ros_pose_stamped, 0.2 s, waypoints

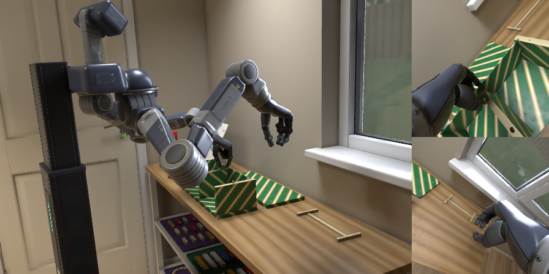R 399 -449 1094, 0 0 -100, 99 -17 0, 14, tips 15 32 125, 23 61 126, 6 61 126, -10 40 66, -22 39 60. L 520 -6 909, 1 0 -100, -86 50 -1, 5, tips 13 -33 124, 16 -62 126, 7 -43 74, -10 -40 66, -21 -39 59. Base. Camera -341 -1223 1330, 53 83 -20, 83 -55 -6
right_pose: {position: {x: 0.3989, y: -0.4493, z: 1.0939}, orientation: {x: -0.765, y: -0.644, z: -0.003, w: 0.000}}
right_gripper: {position: 0.0142}
right_thumb: {thumb_x: 0.0150, thumb_y: 0.0321, thumb_z: 0.1245}
right_index: {index_x: 0.0232, index_y: 0.0613, index_z: 0.1255}
right_middle: {middle_x: 0.0061, middle_y: 0.0613, middle_z: 0.1256}
right_ring: {ring_x: -0.0099, ring_y: 0.0403, ring_z: 0.0660}
right_little: {little_x: -0.0216, little_y: 0.0389, little_z: 0.0596}
left_pose: {position: {x: 0.5200, y: -0.0059, z: 0.9090}, orientation: {x: -0.498, y: 0.867, z: -0.003, w: 0.002}}
left_gripper: {position: 0.0049}
left_thumb: {thumb_x: 0.0133, thumb_y: -0.0329, thumb_z: 0.1239}
left_index: {index_x: 0.0155, index_y: -0.0624, index_z: 0.1256}
left_middle: {middle_x: 0.0066, middle_y: -0.0432, middle_z: 0.0744}
left_ring: {ring_x: -0.0101, ring_y: -0.0403, ring_z: 0.0658}
left_little: {little_x: -0.0212, little_y: -0.0394, little_z: 0.0593}
base: {forward: 0.0000, left: 0.0000, turn_left: 0.000}

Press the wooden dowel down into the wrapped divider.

right_pose: {position: {x: 0.4021, y: -0.4496, z: 1.0932}, orientation: {x: -0.765, y: -0.644, z: -0.002, w: 0.002}}
right_gripper: {position: 0.0146}
right_thumb: {thumb_x: 0.0147, thumb_y: 0.0322, thumb_z: 0.1248}
right_middle: {middle_x: 0.0061, middle_y: 0.0615, middle_z: 0.1256}
right_ring: {ring_x: -0.0100, ring_y: 0.0403, ring_z: 0.0659}
right_little: {little_x: -0.0210, little_y: 0.0390, little_z: 0.0590}
left_pose: {position: {x: 0.5200, y: -0.0036, z: 0.8952}, orientation: {x: -0.499, y: 0.867, z: -0.001, w: -0.001}}
left_gripper: {position: 0.0104}
left_thumb: {thumb_x: 0.0172, thumb_y: -0.0273, thumb_z: 0.1259}
left_index: {index_x: 0.0155, index_y: -0.0617, index_z: 0.1255}
left_middle: {middle_x: 0.0066, middle_y: -0.0432, middle_z: 0.0737}
left_ring: {ring_x: -0.0101, ring_y: -0.0403, ring_z: 0.0652}
left_little: {little_x: -0.0207, little_y: -0.0389, little_z: 0.0586}
base: {forward: 0.0000, left: -0.0001, turn_left: 0.000}
